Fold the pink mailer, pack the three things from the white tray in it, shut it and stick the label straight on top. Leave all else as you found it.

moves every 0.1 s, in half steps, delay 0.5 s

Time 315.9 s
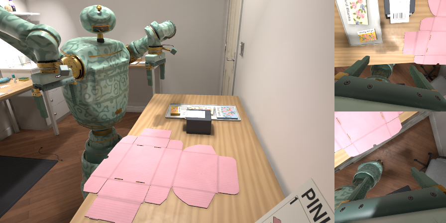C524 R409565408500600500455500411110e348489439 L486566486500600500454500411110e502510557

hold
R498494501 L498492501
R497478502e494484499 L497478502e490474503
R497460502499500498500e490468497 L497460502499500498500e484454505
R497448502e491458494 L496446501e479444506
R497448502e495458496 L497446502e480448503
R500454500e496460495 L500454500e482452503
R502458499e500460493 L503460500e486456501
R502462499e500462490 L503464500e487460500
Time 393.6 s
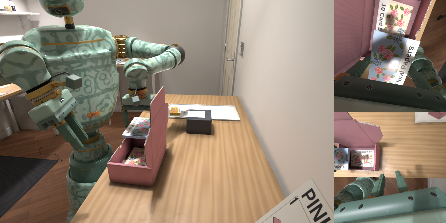C524 R444568358538592501503500400030e354535372 L472595424502600501402501520105e509535489

hold
hold
hold
L506524498
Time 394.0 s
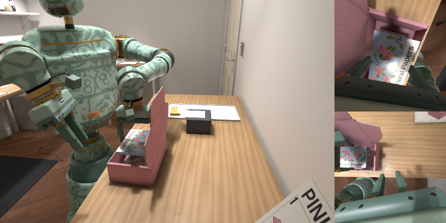C524 R444568358538592501503500400030e354535372 L471597405503600500402503520105e496537473

L509552498
L507570500
L503570500
L501554502
L500534503500500500510
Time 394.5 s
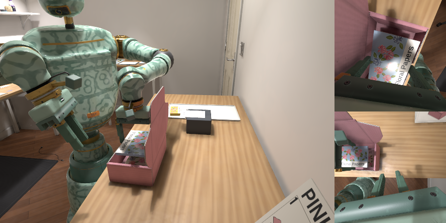C524 R444568358538592501503500400030e354535372 L471597404503600500402503520105e495537472

L500512500500500500503
L498496501
L498456501
L499420506498500501490
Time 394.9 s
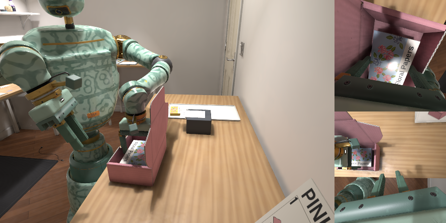C524 R444568358538592501503500400030e354535372 L472610403503600500402503520105e493545472

L498412524
L497428552500500500482
L498450587
L499468611501498502500
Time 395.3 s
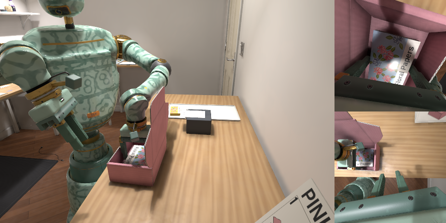C524 R444568358538592501503500400030e354535372 L472614404503600500402503520108e492548472

L503484626502494503500
L506492631502490503500e557492598
L508496630502488503500e547496602
L511496627502488503500
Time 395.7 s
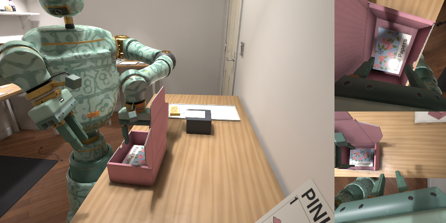C524 R444568358538592502503500400030e354535372 L472598408503600499402503520080e499539476

L522498624504490502500
L534500620504492502500
L553502610
L571502604
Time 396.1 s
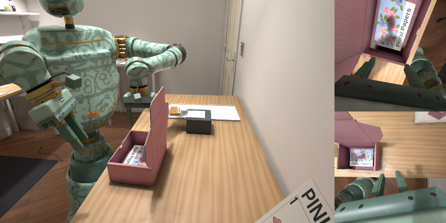C524 R444568358538592502503500400030e354535372 L473594433502600498401502516080e512534494

L580504602
L581504599502498499500
L579508601
L573512603
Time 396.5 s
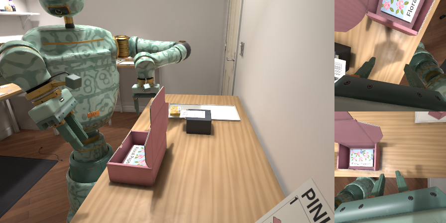C524 R444568358538592502503500400030e354535372 L478593458501600499400501509080e519533518

L558526609
L542540611
L528550607
L524550595
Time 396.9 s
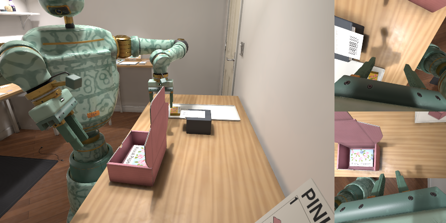C524 R444568358538592502503500400030e354535372 L493594479500600499400500508080e518533547

L516534564
L507516530
L502504509
hold
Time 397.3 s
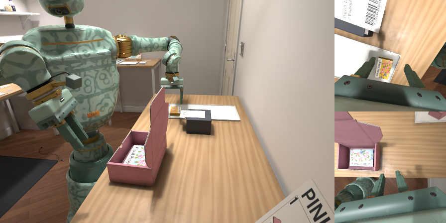C524 R444568358538592502503500400030e354535372 L505599500499600500400500508080e507530572

hold
hold
L499522498500502500496
L499546496
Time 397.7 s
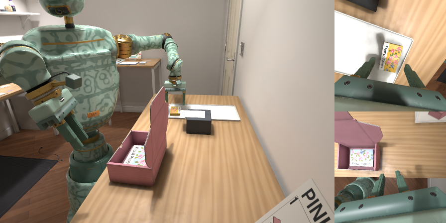C524 R444568358538592501503500400030e354535372 L509607514500600500400500508080e499527582

L499550496500500500496
L499538498
L498520501499500498496
hold
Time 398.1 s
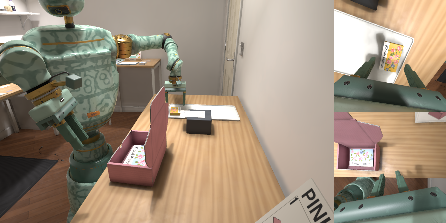C524 R444568358538592501503500400030e354535372 L509607515500600500400500508080e499527582

L498498501500500500496
L500498500
L500500500500500500496
hold
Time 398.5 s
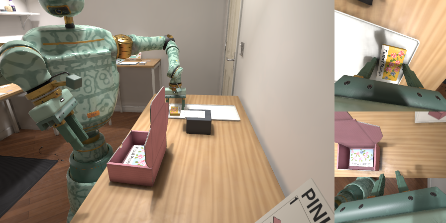C524 R444568358538592501503500400030e354535372 L509617514500600500400500508068e502529579

L498498501500500500496
L500498500
L500498500500500500496
hold
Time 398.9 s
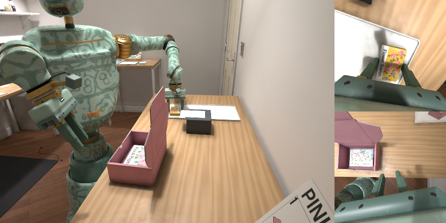C524 R444568358538592501503500400030e354535372 L509617514500600500400500508060e502529579

hold
L499494498
L498470494
L495444484
L489426458
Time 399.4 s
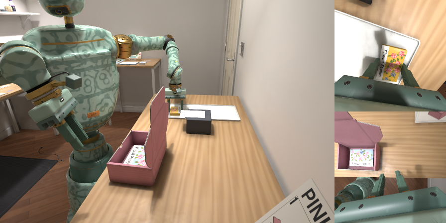C524 R444568358538592501503500400030e354535372 L509617514500600500400500508058e502529579

L480422430
L475432408
L470448397
L457464397e557514394
L443476402
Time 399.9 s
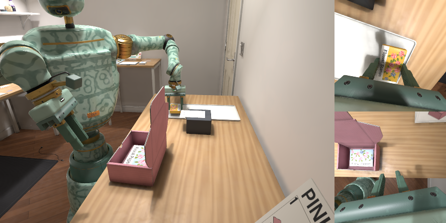C524 R444568358538592501503500400030e354535372 L509611512500600500400500508058e501528580

L431486406
L423492408
L421496409
L423496408
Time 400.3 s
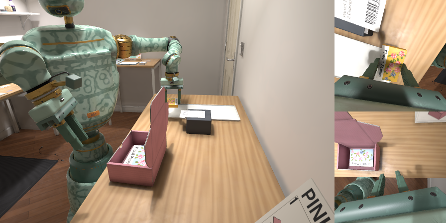C524 R444568358538592501503500400030e354535372 L504597495500600500400500508058e510532567

L429498406
L439498403498502501500
L460500395498508501500
L480502385498512501500
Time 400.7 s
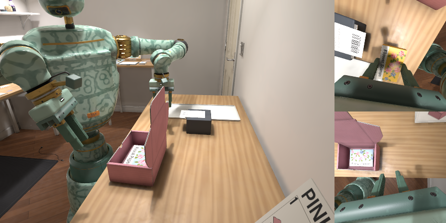C524 R444568358538592501503500400030e354535372 L491594475501600500400501508058e519533542

L490504382497512500500
L493504382496512498500
L495506381498510497500
L496508382
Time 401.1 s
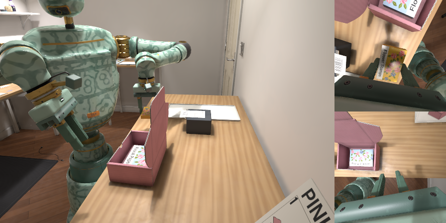C524 R444568358538592501503500400030e354535372 L476593456501600501400501509058e518534514

L497508387
L499508400496502498500
L502506433
L503504468
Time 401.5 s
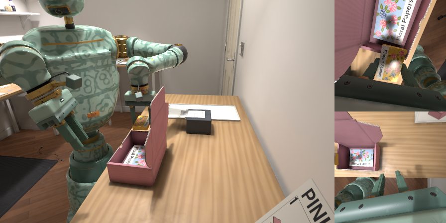C524 R444568358538592501503500400030e354535372 L472594432501600501402501517058e511535492

L504502489
hold
hold
hold
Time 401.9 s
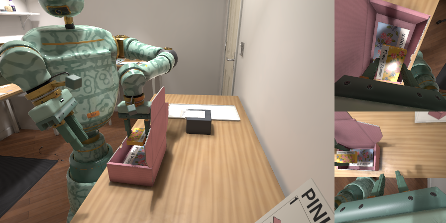C524 R444568358538592501503500400030e354535372 L471596408502600501402502520058e498537475

hold
hold
L501498502
L501498502
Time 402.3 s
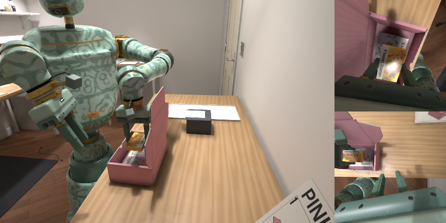C524 R444568358538592501503500400030e354535372 L471597404503600499402503520058e495538472

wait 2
L503522500
L507546500
L506560501
L503558500
L500544500
L498528501500500500510
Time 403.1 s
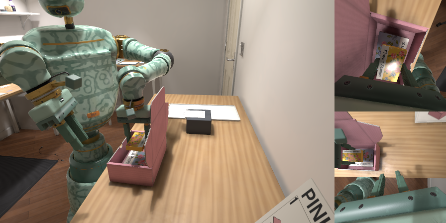C524 R444568358538592501503500400030e354535372 L471597404503600499402503521058e495538472

L498512501500500500509
hold
hold
L498492501
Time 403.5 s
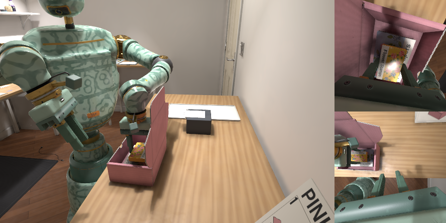C524 R444568358538592501503500400030e354535372 L472609404503600500402503521058e494544472

L498460501
L496422501500496500480
L487398502498482497500
L479396506497466492483
L481404505494450492500
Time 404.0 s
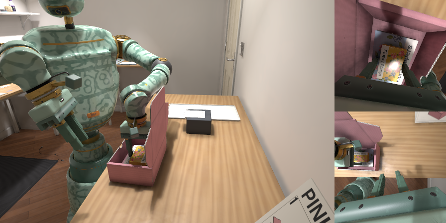C524 R444568358538592501503500400030e354535372 L472611404503600500402503520067e493547472

L487412502491440492487
L494420502491436492500
L498422501491434492490
L500424500490434493500
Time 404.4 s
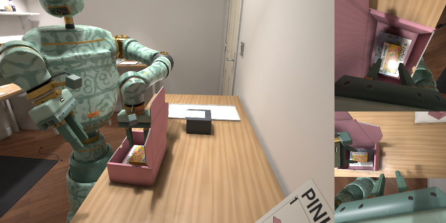C524 R444568358538592501503500400030e354535372 L471598404504600499401504515047e495538472

L503424500488434491495
L510428500487436490500
L520430497483436491500
L529434495481436492500
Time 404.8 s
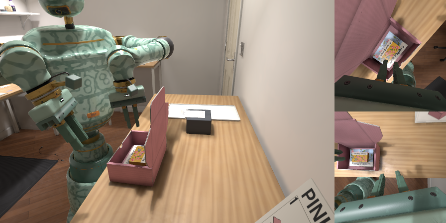C524 R444568358538592502503500400030e354535372 L469579404512599496404510475017e495522471

L536434495481436492500
L540436493481440492500
L544444492483446491500
L560474490488466494500
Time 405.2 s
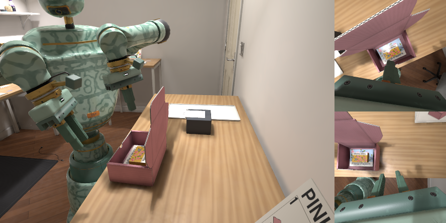C524 R444568358538592501503500400030e354535372 L470564404521598495427512433000e491507472

L573504487495486496500
L556524490
L520526497
L500516500500502500500
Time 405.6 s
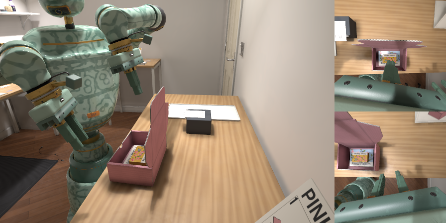C524 R444568358538592501503500400030e354535372 L477550403530595493465504407000e487495474

L497506502
hold
hold
L503496500
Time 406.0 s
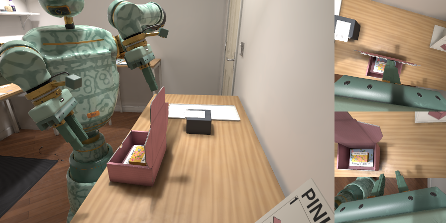C524 R444568358538592501503500400030e354535372 L490549400533594494480500402000e488496474

L507490500
L507494500
L501504502
L484508505
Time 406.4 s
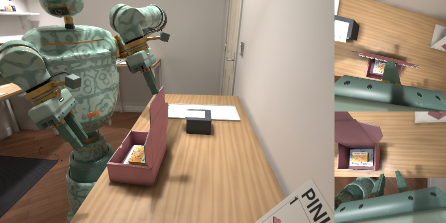C524 R444568358538592501503500400030e354535372 L490551400534594493480500402000e489497474

L468508507
L454516509
L446528511
L443544511
